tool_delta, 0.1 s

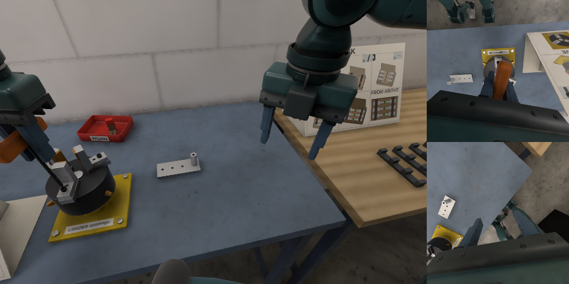R 126 230 260, 1 100 1, 87 0 -49, 70. L -278 228 235, 1 100 0, -100 1 7, 18. Base. Head -10 41. Camera 456, 0 66 75, 100 0 0

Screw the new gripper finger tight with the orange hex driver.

R500500500500500500500 L501502501500501440483 B500500500 E501500
